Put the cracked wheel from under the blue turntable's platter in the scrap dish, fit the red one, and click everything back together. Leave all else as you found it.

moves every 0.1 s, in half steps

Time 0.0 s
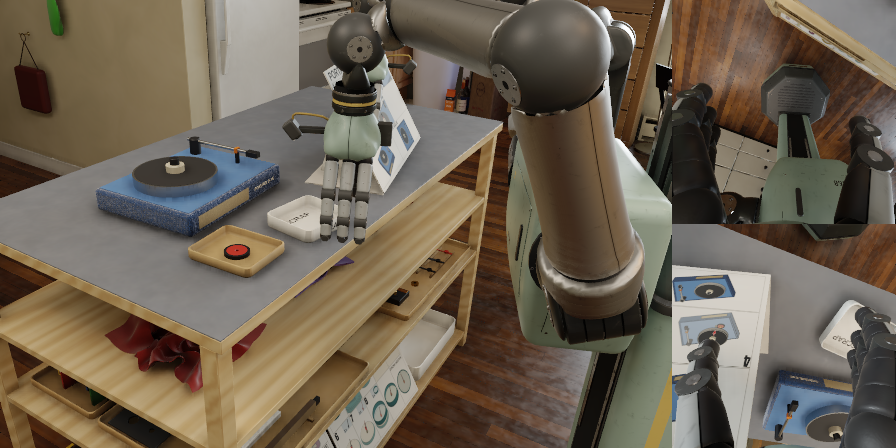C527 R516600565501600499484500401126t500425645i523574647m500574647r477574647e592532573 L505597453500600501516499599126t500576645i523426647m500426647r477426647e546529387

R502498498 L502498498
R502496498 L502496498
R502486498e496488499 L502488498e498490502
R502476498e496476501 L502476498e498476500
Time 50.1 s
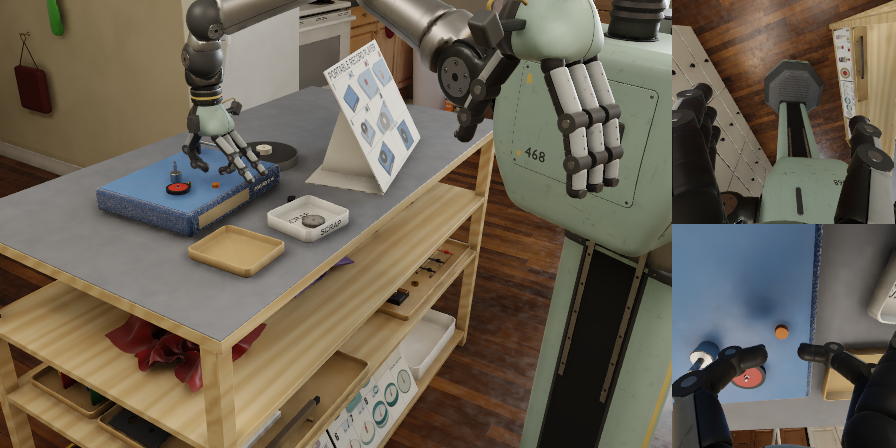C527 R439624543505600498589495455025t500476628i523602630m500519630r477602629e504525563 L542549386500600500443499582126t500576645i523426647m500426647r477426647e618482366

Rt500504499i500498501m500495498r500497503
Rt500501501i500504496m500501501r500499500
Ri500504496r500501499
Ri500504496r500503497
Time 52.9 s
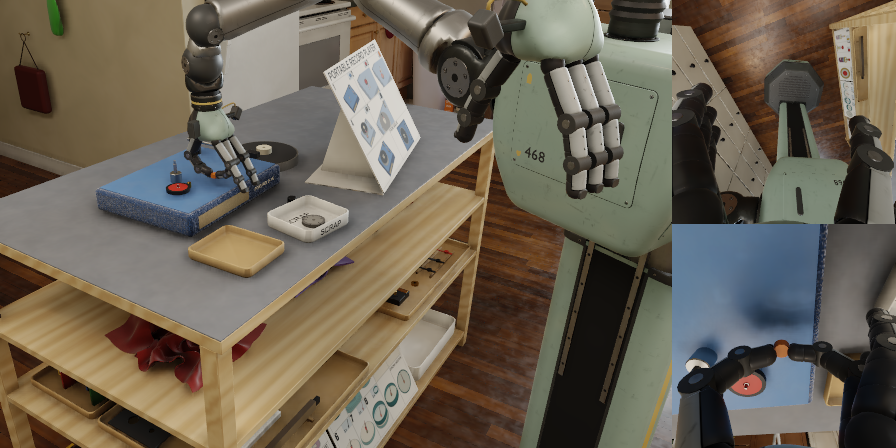C527 R439626543505600498589495455009t500484628i523582644m500511630r477584642e504526563 L542549386500600500443499582126t500576645i523426647m500426647r477426647e618482366

R502462498
R485454493i500498501r500497501
R457460481
R438478473r500497501
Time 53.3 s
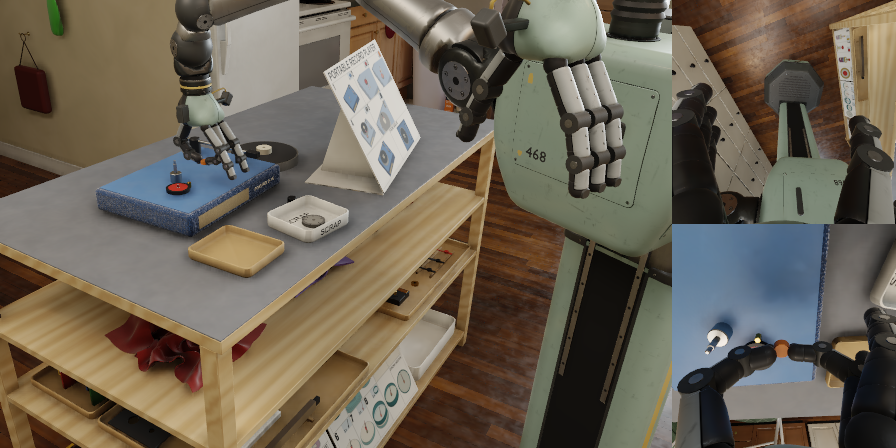C527 R433618541505600498589495455009t500484628i523580644m500511630r477581644e501522558 L543549386499600500443499582126t500576645i523426647m500426647r477426647e618482366

R429496469i500499500r500496502
R440512473
R466528485
R489526496i500498501r500499500
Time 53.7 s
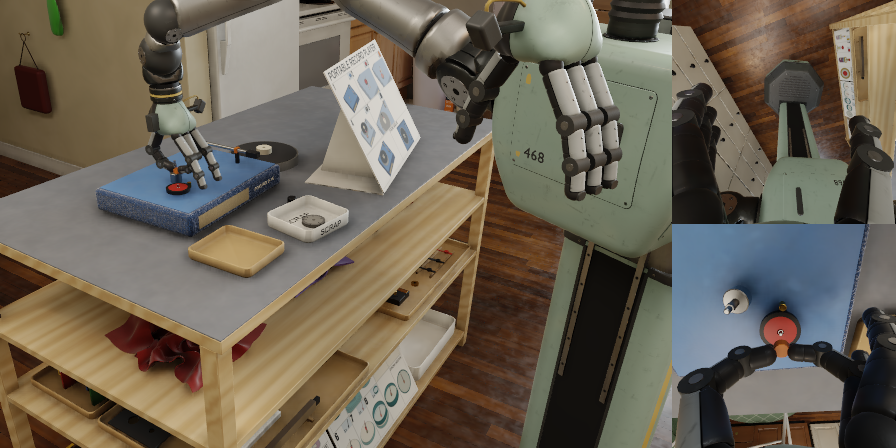C527 R422623536506600498589494455009t500484628i523579644m500511630r477578645e491523546 L542549386500600500443499582126t500576645i523426647m500426647r477426647e618482366

R502512500
hold
hold
R502498498
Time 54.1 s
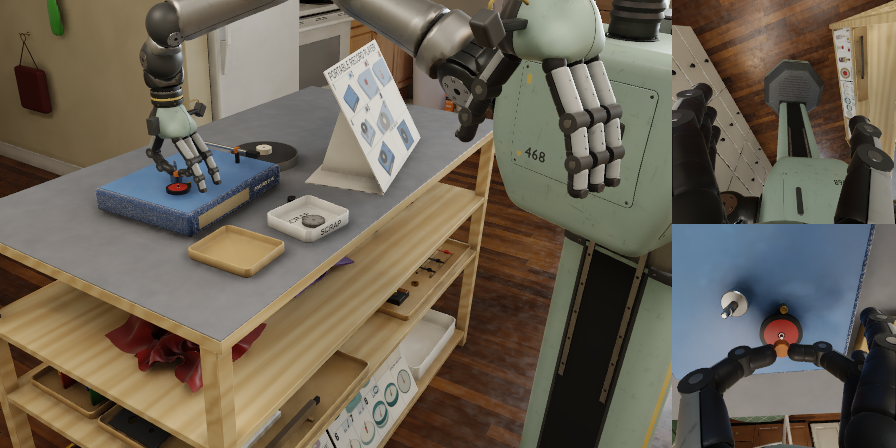C527 R422623536505600498589495455009t500484628i523577645m500511630r477577645e491524546 L543549386499600500443499582126t500576645i523426647m500426647r477426647e618482366

R500506498
R503520497
R503524497
R502518498
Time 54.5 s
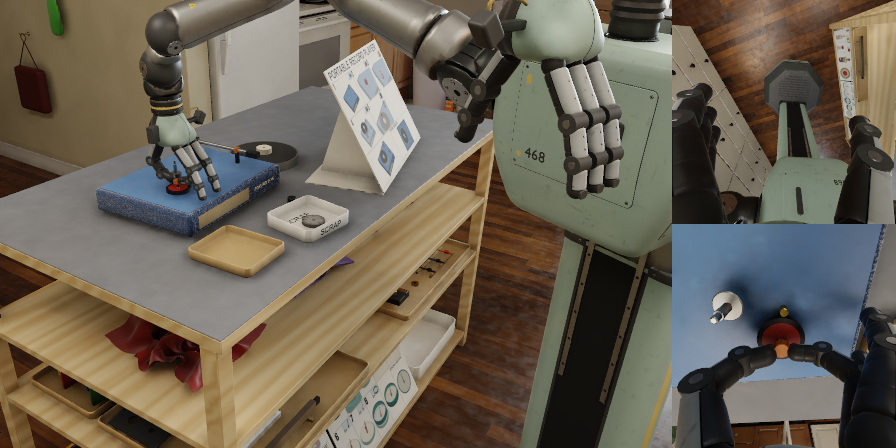C527 R422628535505600498589494455009t500484628i523577645m500511630r477577645e490526546 L542549386500600500443499582126t500576645i523426647m500426647r477426647e618482366

R502508498
hold
R504502501
hold
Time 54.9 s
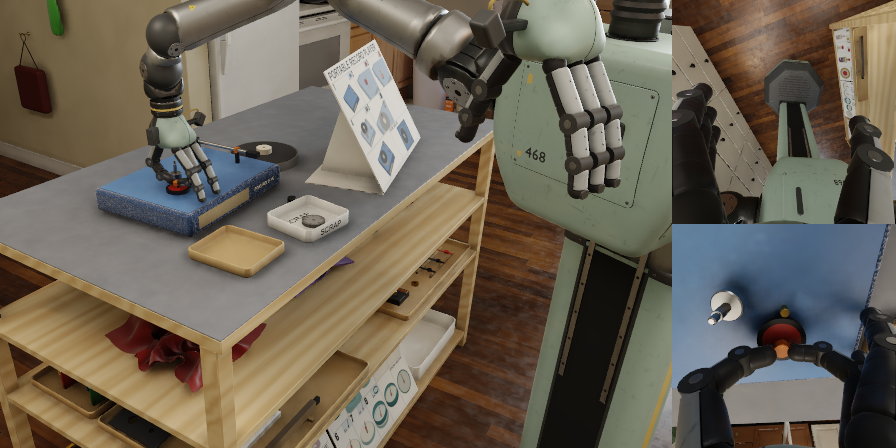C527 R422628535505600498589495455009t500484628i523577645m500511630r477577645e490526546 L542549386499600500443499582126t500576645i523426647m500426647r477426647e618482366

hold
R506502501
hold
R507502504
hold
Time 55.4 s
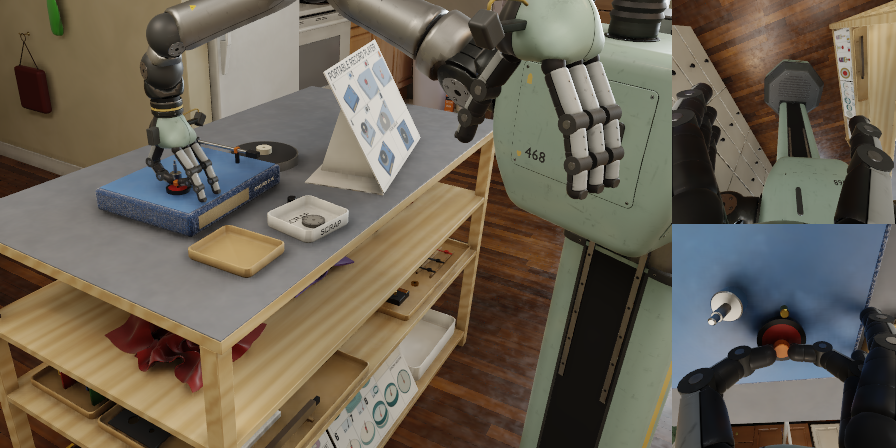C527 R422628536505600498589495455009t500484628i523577645m500511630r477577645e490526546 L542549386500600500443499582126t500576645i523426647m500426647r477426647e618482366

R507502504
hold
hold
R504502501
R504506501
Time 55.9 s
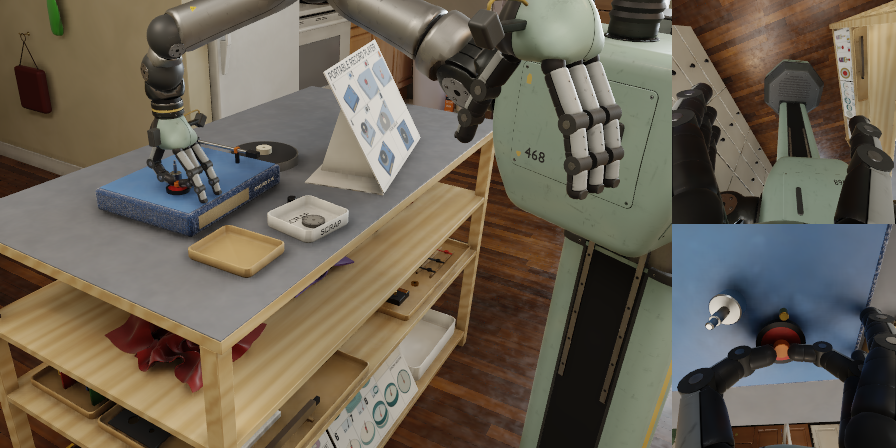C527 R422629536505600498589495455009t500484628i523577645m500511630r477577645e490527546 L542549386500600500443499582126t500576645i523426647m500426647r477426647e618482366

R504510501
R504512501
R504512501
R506510501
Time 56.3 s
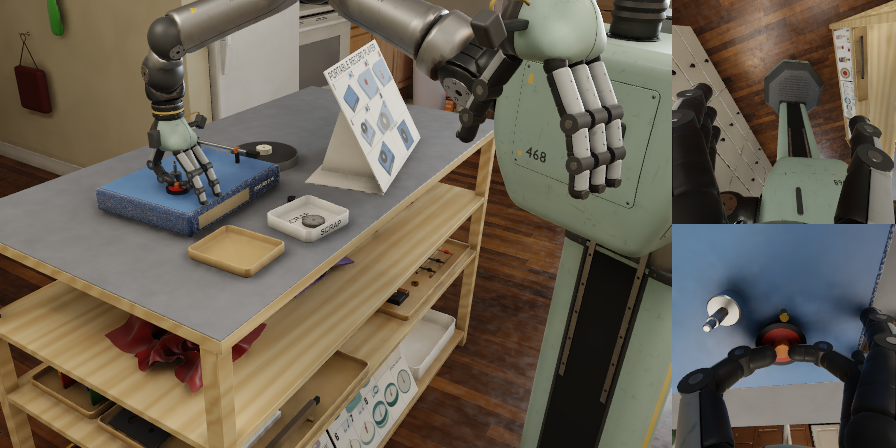C527 R422629536504600498589495455009t500484628i523578645m500511630r477577645e489527546 L543549386499600500443499582126t500576645i523426647m500426647r477426647e618482366

R506502501
R506494501
R506492501
hold
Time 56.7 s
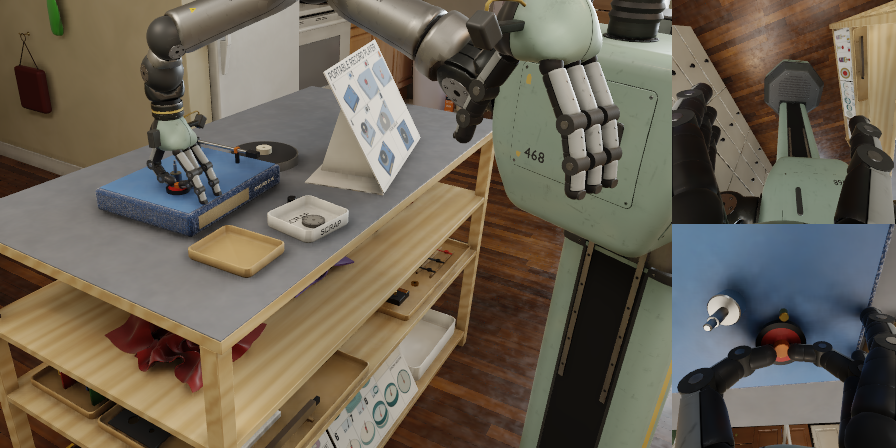C527 R422629536505600498589494455009t500484628i523577645m500511630r477577645e490527546 L542549386500600500443499582126t500576645i523426647m500426647r477426647e618482366

hold
Rt500511493m500483489
R504496501t500504498m500494497
Rt500500499m500501500
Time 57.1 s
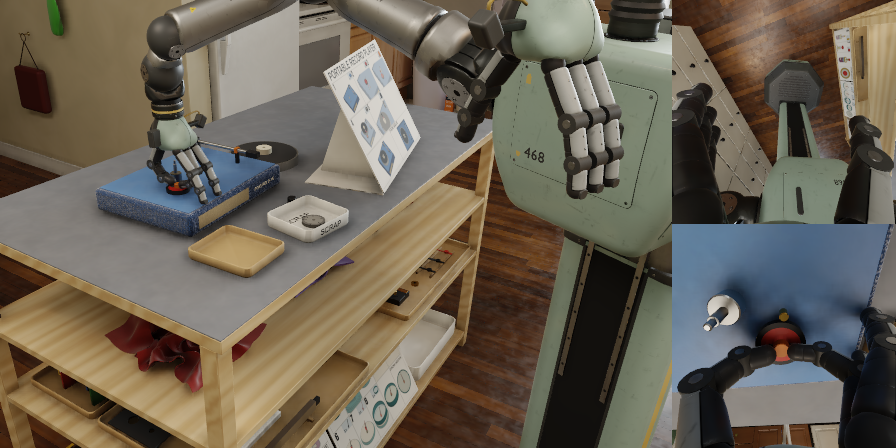C527 R422629536505600498589495455009t500484628i523577645m500511631r477577645e490527546 L542549386500600500443499582126t500576645i523426647m500426647r477426647e618482366

Rt500499500
Rt500499500m500501500
R504496501t500499500m500501500
R504482501t500497499m500503499
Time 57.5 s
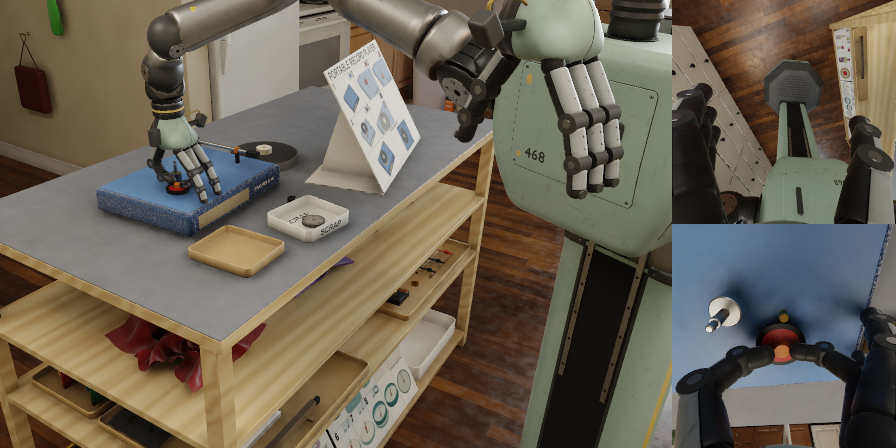C527 R422629536505600498589494455013t500482628i523577645m500513631r477577645e490527546 L542549386500600500443499582126t500576645i523426647m500426647r477426647e618482366

R504468499t500493501i500508496m500509499r500508496
R502456498t500493500i500514492r500514493
R502454498t500496500i500519488r500514492
R502470498t500499500i500515490r500516490
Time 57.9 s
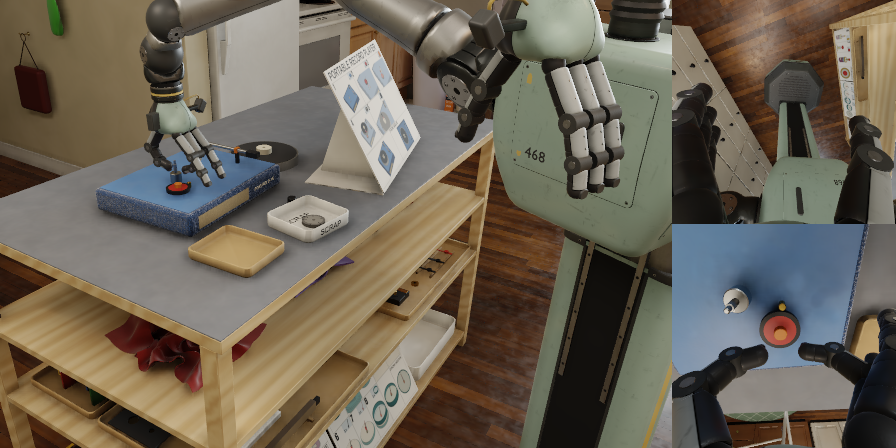C527 R422620536505600498589495455027t500477628i523592637m500521630r477590638e492523546 L542549386500600500443499582126t500576645i523426647m500426647r477426647e618482366

R504488499i500511492r500512491
Ri500507494r500509493
Ri500505496
Rt500500501m500501501r500504496
Rt500494507m500506506
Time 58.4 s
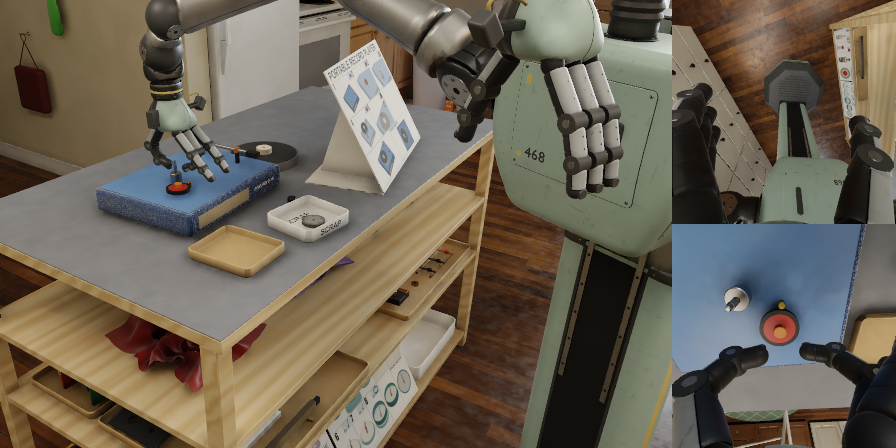C527 R422620536505600498589495455027t500477629i523602629m500521630r477599633e492522546 L542549386500600500443499582126t500576645i523426647m500426647r477426647e618482366

Rt500479516m500522515
Rt500460517m500540516
Rt500457511m500545510
hold
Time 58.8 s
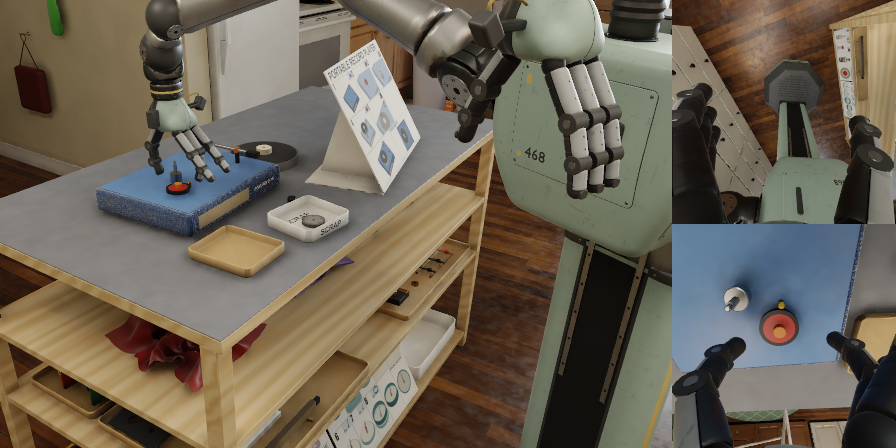C527 R422620536505600498589495455096t500444647i523603629m500558648r477598633e492522546 L542549386500600500443499582126t500576645i523426647m500426647r477426647e618482366

Rt500482499
Rt500490498m500505499
hold
R504494501t500500499m500499500
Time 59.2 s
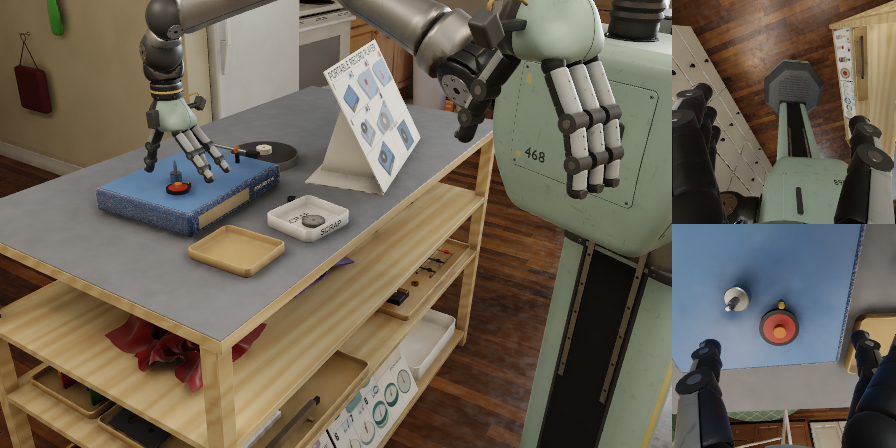C527 R422620536505600498589495455126t500425646i523603629m500574647r477598633e492522546 L542549386500600500443499582126t500576645i523426647m500426647r477426647e618482366

R508476512t500505500m500495500
R513454525t500508500m500491500
R526448551t500510499m500490499
R537456575t500510499m500490499
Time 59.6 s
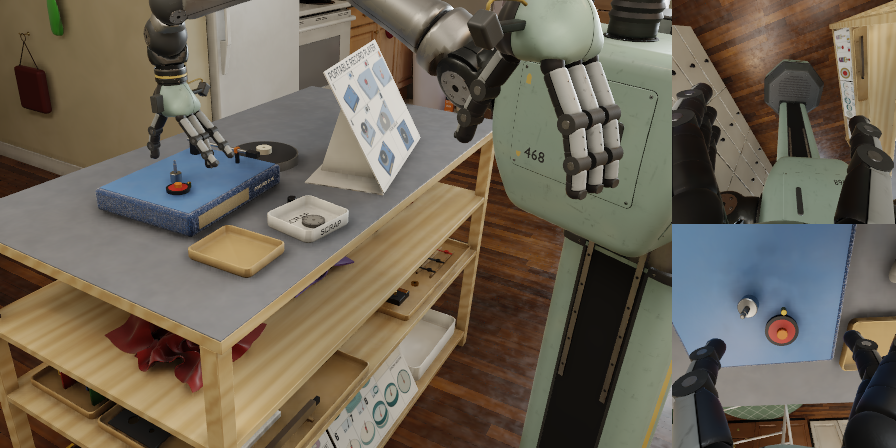C527 R425612542505600498589495455115t500433646i523603629m500565647r477598633e496519549 L542549386500600501443499582126t500576645i523426647m500426647r477426647e618482366

R543470589t500508499m500490499
R543480595t500506500m500490500e535486530
R545488597t500506500m500489500e533486525
R543490597t500507499m500489500
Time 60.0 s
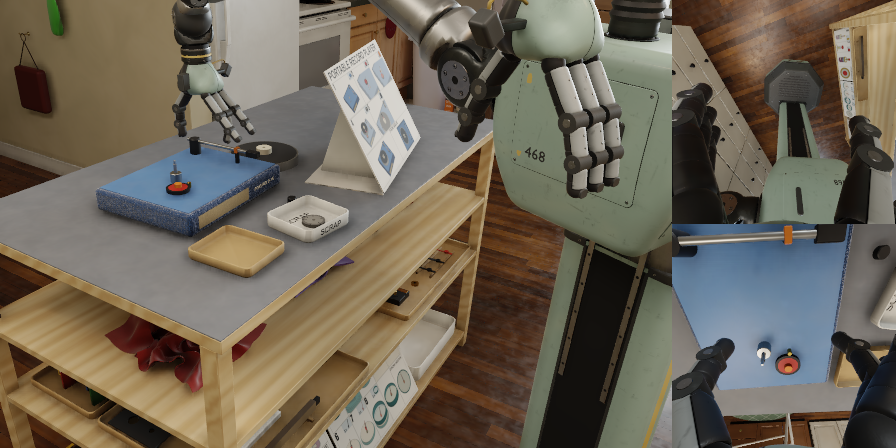C527 R433608562504600497589495455094t500441645i523603629m500553646r477598633e504516557 L542549386500600500443499582126t500576645i523426647m500426647r477426647e618482366

R545494595t500507499m500488500
R545496597t500508499m500488500
R545500597t500508500m500488500
R543502595t500509500m500489500
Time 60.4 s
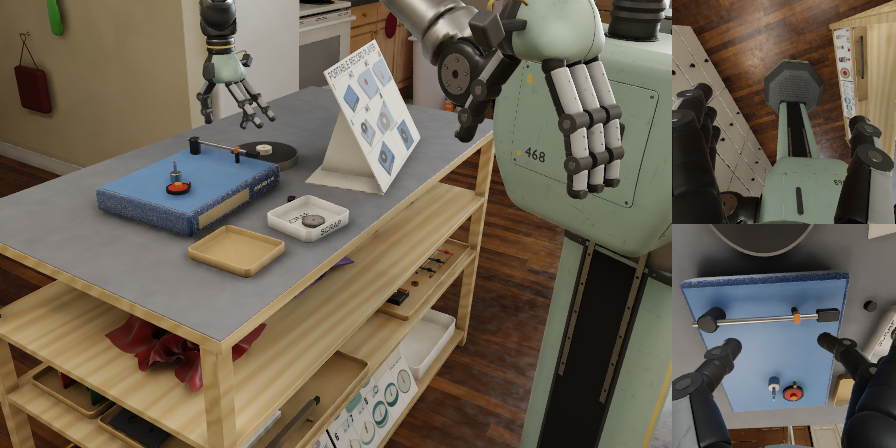C527 R442607584504600497589495455072t500449645i523602629m500539646r477598633e510516563 L542549386500600501443499582126t500576645i523426647m500426647r477426647e618482366

R543506595t500509500m500495500
R543512595t500509500m500496500
R542522593t500509500
R541534588t500510500
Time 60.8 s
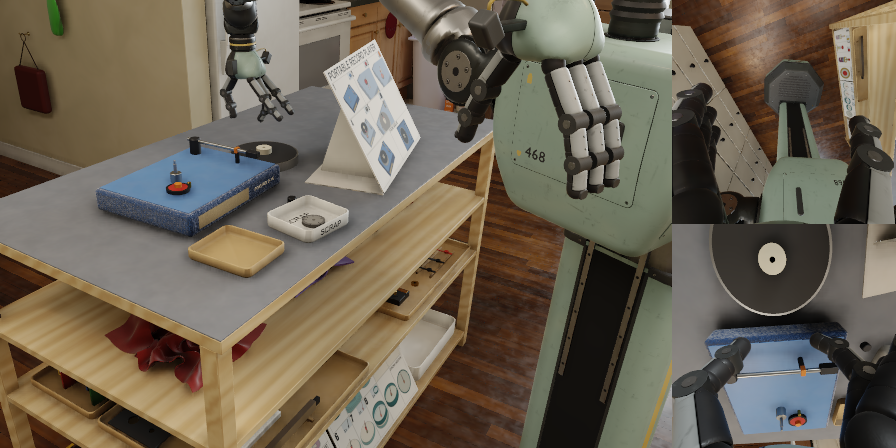C527 R450611605505600497589495455057t500459645i523603629m500533647r477598633e512520567 L542549386499600501443499582126t500576645i523426647m500426647r477426647e618482366

R535550577t500503500m500494499r500504496
R529562563t500510499i500497503m500482496r500502498
R518562539t500502500i500500499m500500501r500504496
R509550516t500503500i500500499m500501501
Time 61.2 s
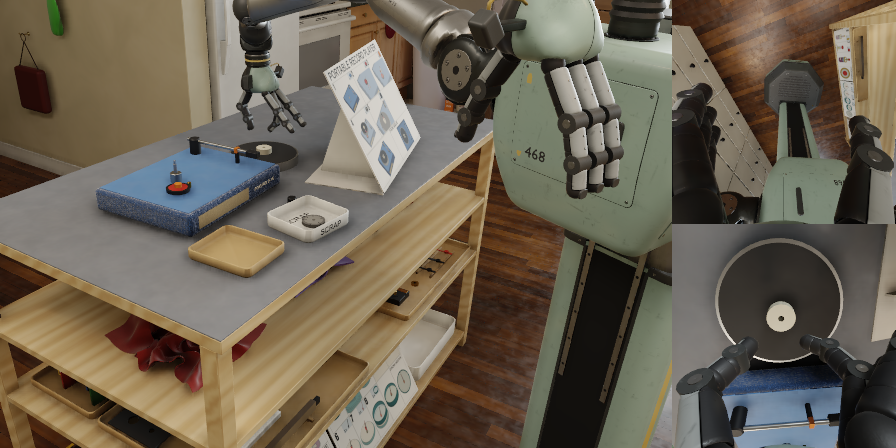C527 R456623618505600497589494455038t500466645i523601631m500522645r477597634e511530571 L542549386500600500443499582126t500576645i523426647m500426647r477426647e618482366

R505526503m500509502r500504496
R504506499i500502499
Ri500500501
Ri500500501m500502500
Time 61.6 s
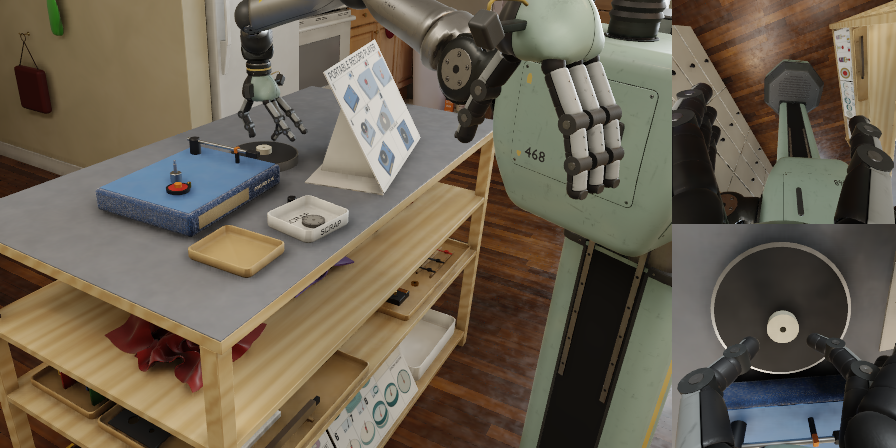C527 R456627619505600498589495455046t500466645i523603628m500530647r477597634e511532572 L542549386500600500443499582126t500576645i523426647m500426647r477426647e618482366

R502502498
R502518498r500504497
R505536497t500501500i500501499m500498500r500506495
R505538497t500505500m500495500
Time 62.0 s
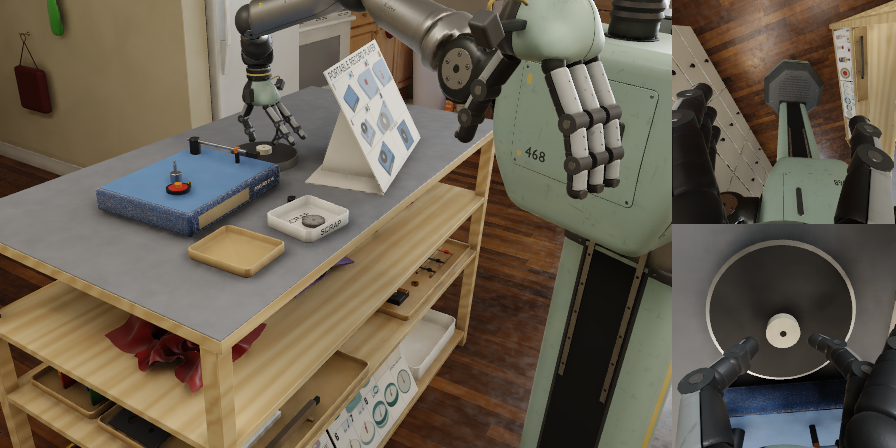C527 R456631619505600498589495455047t500467645i523601630m500531647r477599633e511534572 L542549386500600500443499582126t500576645i523426647m500426647r477426647e618482366

R504528499
R504514499m500495500
Rt500505500m500495500
Rm500495500
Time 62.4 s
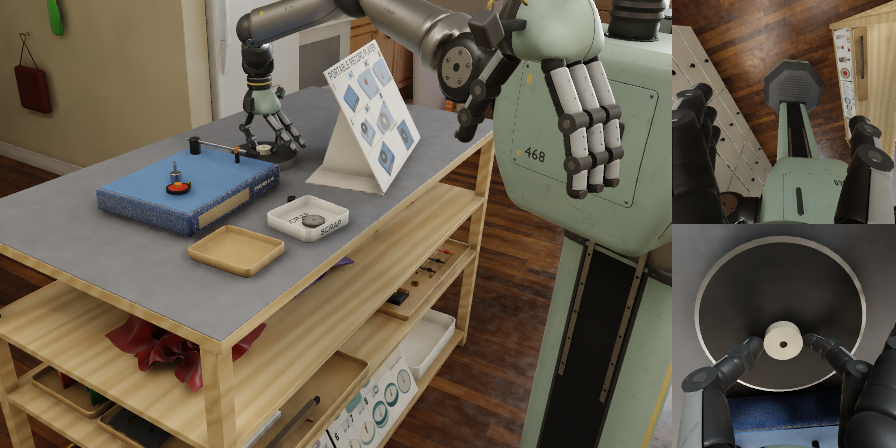C527 R456635619505600498589495455037t500471645i523601630m500525647r477603629e511537573 L542549386500600500443499582126t500576645i523426647m500426647r477426647e618482366

Rt500504500m500495500
Rt500504499i500501499m500492498r500499500
Rt500514495i500498501m500477491r500497503
Rt500524491i500495504m500465483r500494505
Rt500526490i500493505m500462481r500494505
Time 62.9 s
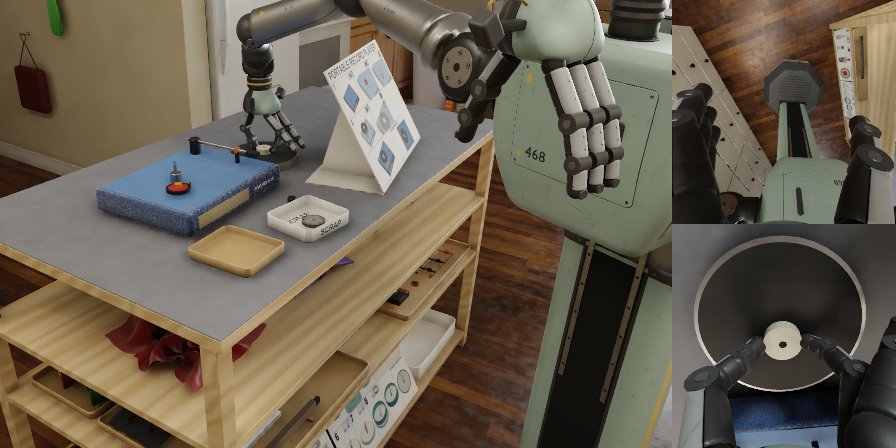C527 R456635619505600498589495455031t500474644i523597634m500523646r477601631e511537573 L542549386500600500443499582126t500576645i523426647m500426647r477426647e618482366

Rt500526490i500494504m500462481r500492506
R504494499i500496503r500494505
R504492499r500497502
R504488501i500501499r500499501
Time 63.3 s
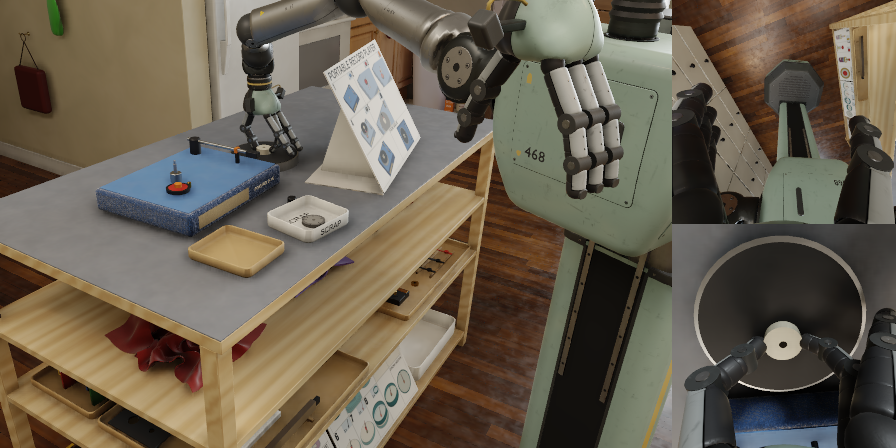C527 R456635619505600498589495455031t500474644i523588640m500522646r477590639e511536573 L542549386500600500443499582126t500576645i523426647m500426647r477426647e618482366

R502480500
R502472498r500498501
R505466497
R505464497
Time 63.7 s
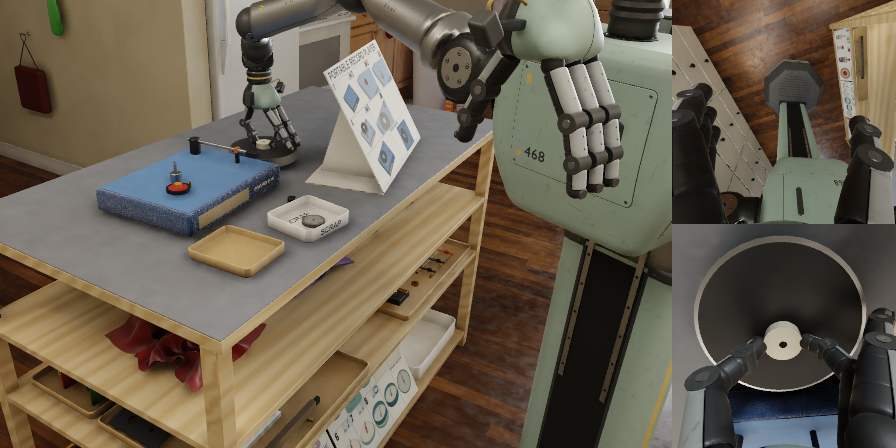C527 R456631619505600498589495455031t500474644i523585642m500522646r477588641e512534573 L542549386500600500443499582126t500576645i523426647m500426647r477426647e618482366

R502474498i500504498r500497502
R504488499
hold
hold
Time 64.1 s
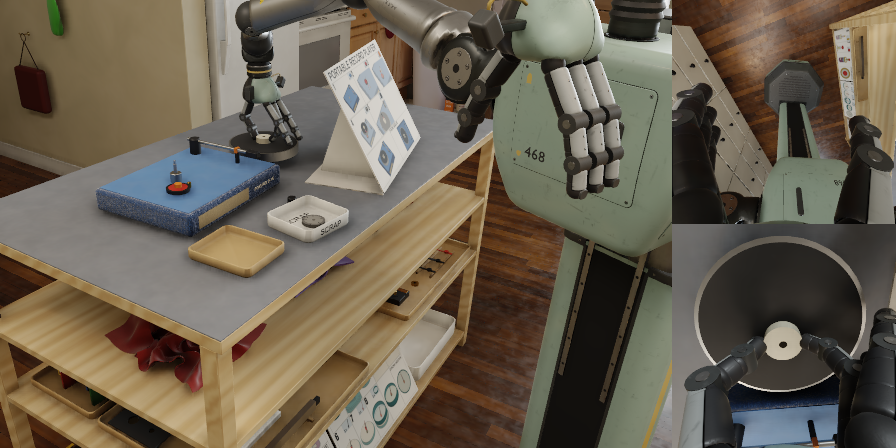C527 R456628619505600498589495455031t500474644i523588641m500522646r477585642e512532572 L542549386500600500443499582126t500576645i523426647m500426647r477426647e618482366

R502466498i500499500r500500499
R499436494
R494412480i500498501r500500499
R487402465i500496502r500496502
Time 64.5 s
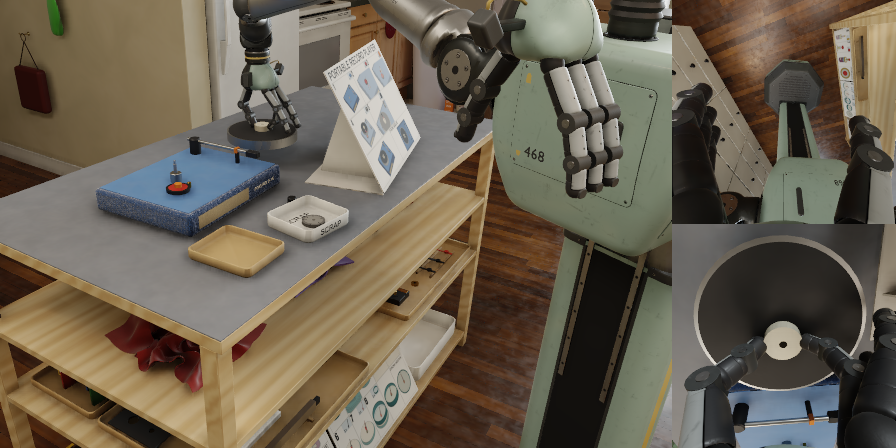C527 R455617617505600498589495455031t500474644i523587641m500522646r477585642e512526569 L542549386500600500443499582126t500576645i523426647m500426647r477426647e618482366

R473410443i500495503r500494503
R462428427
R455454415498500500500
R452472408
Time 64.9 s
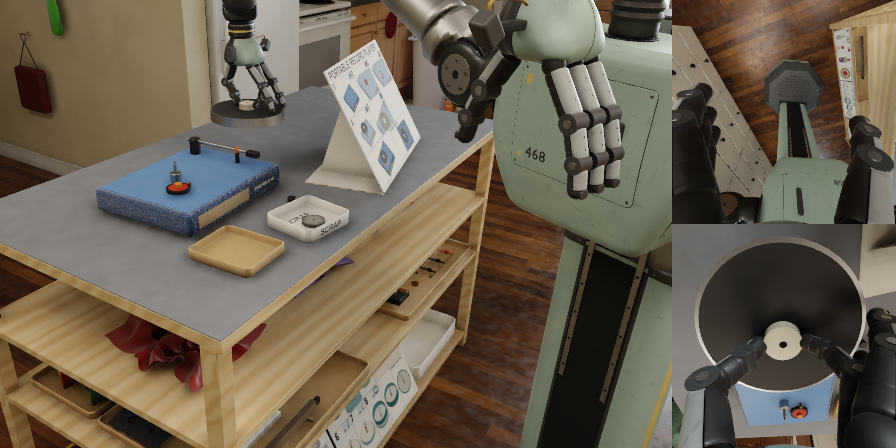C527 R447602602505600498589495455030t500474644i523582644m500522646r477579644e510516562 L542549386500600500443499582126t500576645i523426647m500426647r477426647e618482366

R449486403e475496474
R450492406e470502475
R449496405e468500469
R449494403
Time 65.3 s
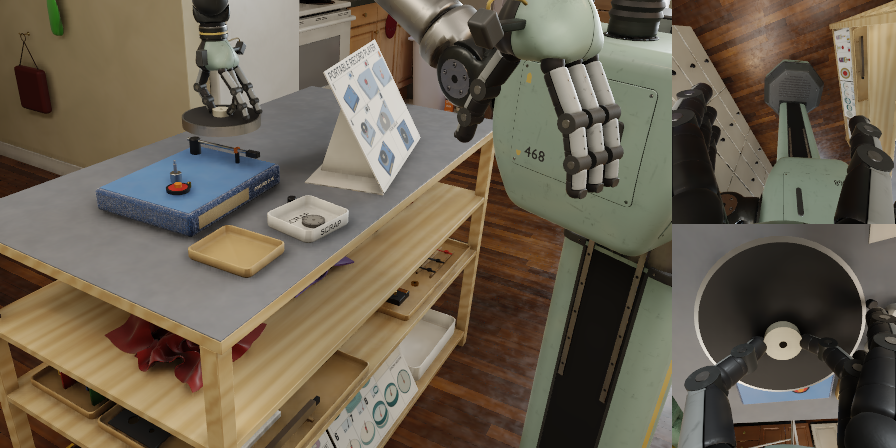C527 R435601581505600498589494455030t500474644i523582644m500522646r477579645e504514556 L542549386500600500443500582126t500576645i523426647m500426647r477426647e618482366

R449496403
R449498403
R449502405
R453508412
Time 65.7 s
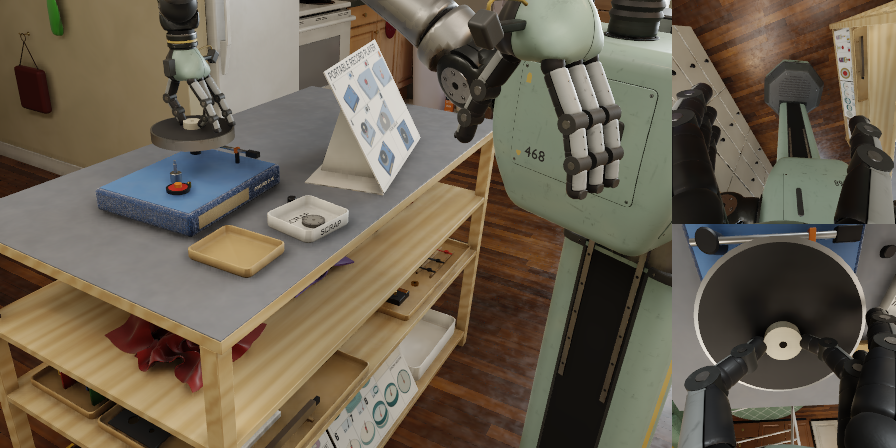C527 R424602560505600498589494455030t500474644i523582644m500522646r477579645e496515546 L542549386500600500443499582126t500576645i523426647m500426647r477426647e618482366

R465516431500500502500
R477522454
R490514478
hold
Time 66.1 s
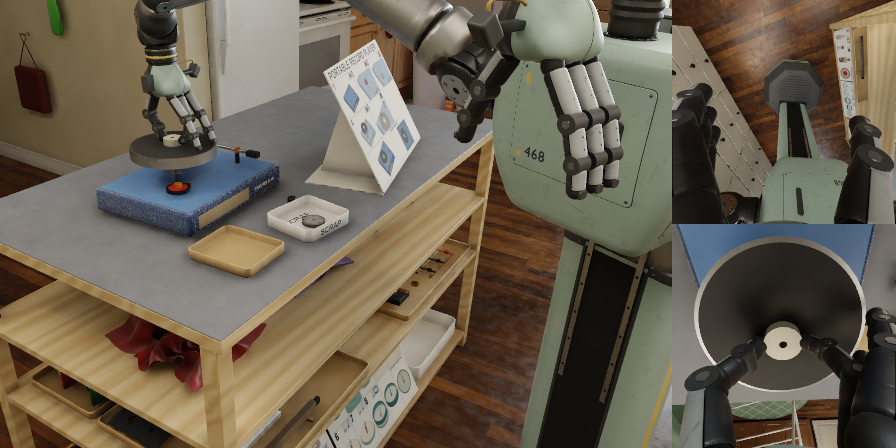C527 R418607550505600498589494455030t500474644i523582644m500522646r477579645e491517540 L542549386500600500443499582126t500576645i523426647m500426647r477426647e618482366

hold
hold
hold
hold
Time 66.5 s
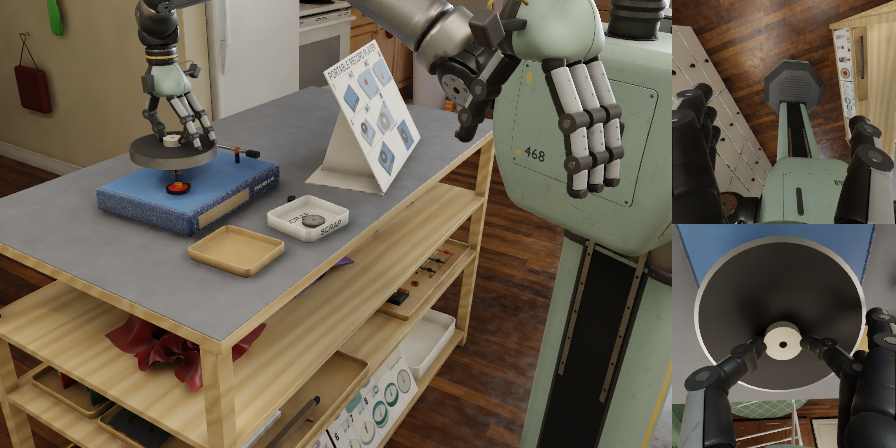C527 R418607550505600498589495455030t500474644i523582644m500522646r477579645e491517541 L542549386499600500443499582126t500576645i523426647m500426647r477426647e618482366

R504510499
R504526501
R504532501
R502526500
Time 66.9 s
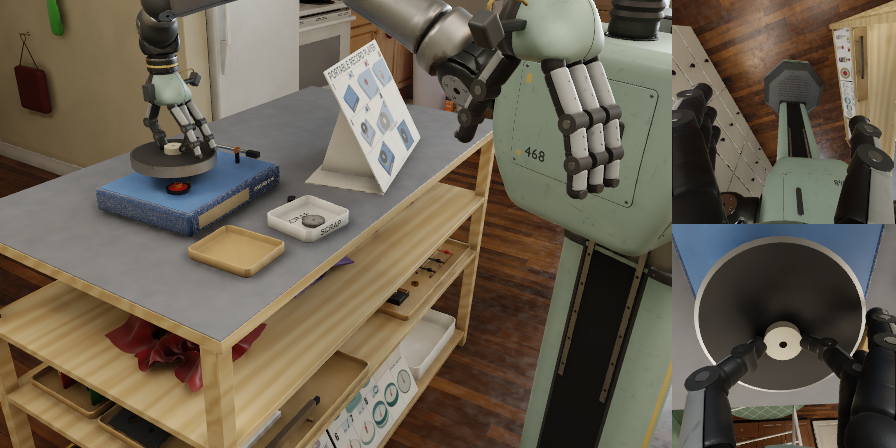C527 R418612550505600497589494455030t500474644i523582644m500522646r477579645e491520542 L542549386500600500443499582126t500576645i523426647m500426647r477426647e618482366

R502520498
R504520499
R504520499
R504518499
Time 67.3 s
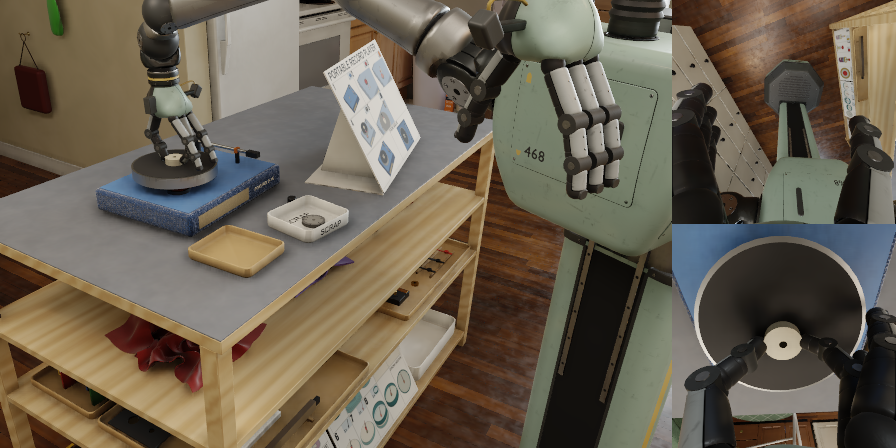C527 R418618550505600497589495455030t500474644i523582644m500522646r477579645e490522543 L542549386500600500443499582126t500576645i523426647m500426647r477426647e618482366

R504518499
R504518501
hold
R502500498
